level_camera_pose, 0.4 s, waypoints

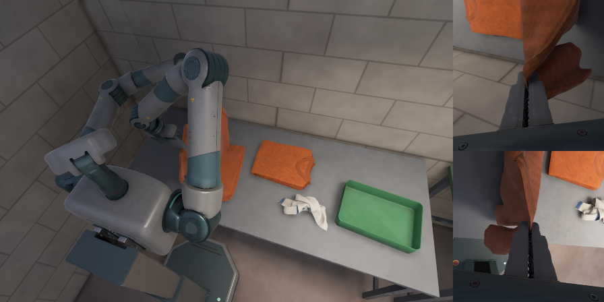R -274 833 626, 35 93 13, 90 -29 -32, 3. L -145 866 975, 47 88 7, -87 45 19, 3. Base. Camera 1342, -8 81 58, 100 10 0
R431708407535593513590471468003 L464717494547588507413545519003 B500500500

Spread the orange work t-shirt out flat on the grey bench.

R420721410533594513591473468000 L453729498544589507412542521000
